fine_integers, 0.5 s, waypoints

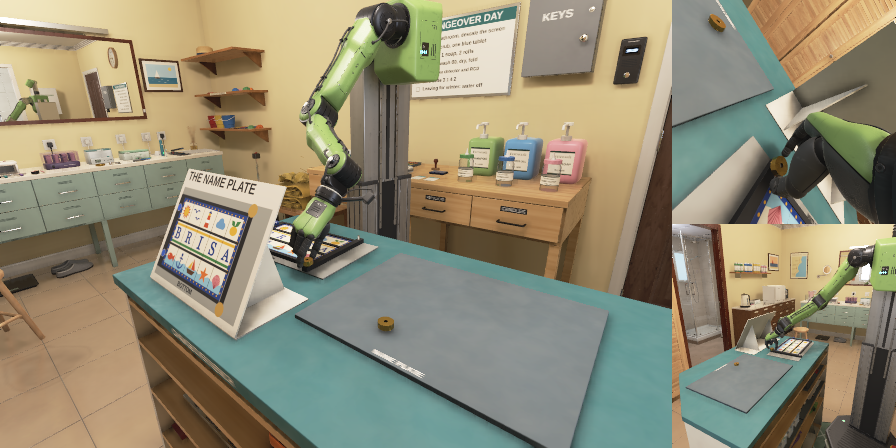R 335 -589 36, -28 -14 -95, 47 -88 0, 22, tips 15 21 125, 15 73 126, 7 43 74, -10 40 66. Base. Camera 1005 -930 367, -80 51 -32, 54 84 -3
33496,-58876,3605,29434,7286,-4710,2166,1470,2122,12474,1485,7251,12551,657,4325,7410,-975,3991,6574,0,0,0

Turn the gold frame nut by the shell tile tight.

33623,-58843,3525,29188,7933,-4741,1592,1469,2822,12474,1485,6601,12551,650,4359,7353,-975,4014,6540,1,-5,-1
